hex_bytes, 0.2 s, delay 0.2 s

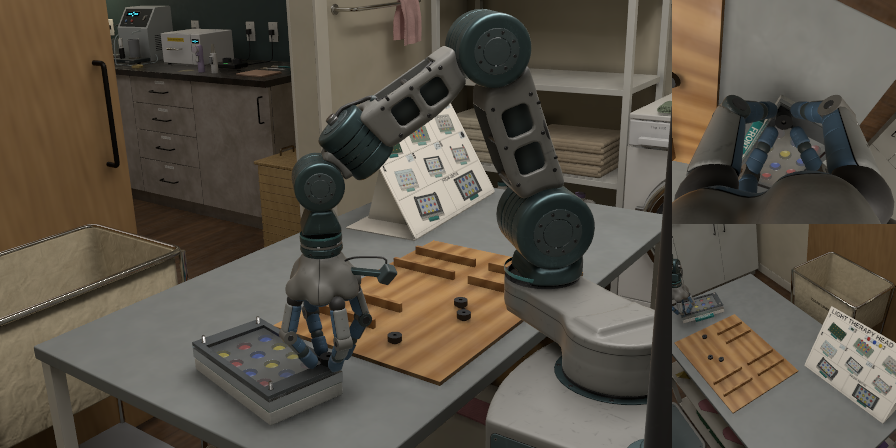R -40 561 1075, 0 100 0, -91 0 -41, 32, tips 0 -25 158, 25 0 157, 0 26 158, -25 0 157. Base. Camera 634, -2 32 95, 100 5 0

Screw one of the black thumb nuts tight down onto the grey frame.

8008008007FE804255CC1800800800800800800800800800800800800800800800
